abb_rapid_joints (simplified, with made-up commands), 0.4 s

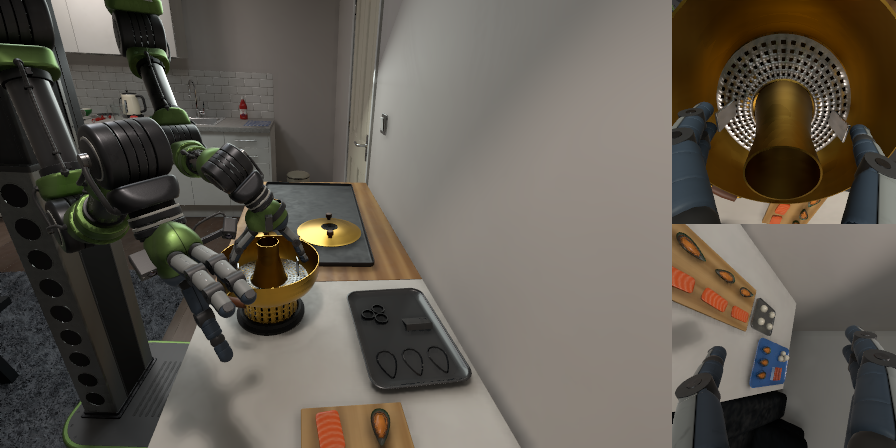R joints 39 17 111 4 -106 7, 554 -605 285, 67 -58 -46, 28 -39 88, 126, tips 0 -75 146, 12 74 147, -12 74 147. L joints -52 39 60 -37 -84 -111, 526 -242 143, -1 0 -100, 95 31 -1, 126, tips 0 83 141, 12 -81 142, -12 -81 142. Torso joints 724. Camera 664 -884 547, 2 91 -42, 100 0 4
T_ROB_R: MoveAbsJ [39.4,17.5,111.0,3.8,-105.6,7.1], v10, fine, tool0;
T_ROB_R: g_MoveTo 126.1;
T_ROB_R: Set_thumb [0.0,-74.9,145.6];
T_ROB_R: Set_index [11.5,73.7,146.7];
T_ROB_R: Set_middle [-11.5,73.7,146.7];
T_ROB_L: MoveAbsJ [-52.0,39.4,59.8,-37.0,-84.5,-111.5], v10, fine, tool0;
T_ROB_L: g_MoveTo 126.1;
T_ROB_L: Set_thumb [0.0,82.7,141.3];
T_ROB_L: Set_index [11.5,-81.0,142.3];
T_ROB_L: Set_middle [-11.5,-81.2,142.2];
Set_torso [723.6];

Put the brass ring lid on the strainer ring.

T_ROB_R: MoveAbsJ [39.4,17.4,111.1,3.8,-105.6,7.1], v10, fine, tool0;
T_ROB_R: Set_index [11.5,73.6,146.8];
T_ROB_R: Set_middle [-11.5,73.6,146.8];
T_ROB_L: MoveAbsJ [-51.8,38.5,74.8,-38.2,-93.5,-114.9], v200, fine, tool0;
T_ROB_L: Set_thumb [0.0,82.5,141.3];
T_ROB_L: Set_index [11.5,-81.1,142.3];
T_ROB_L: Set_middle [-11.5,-82.1,142.0];
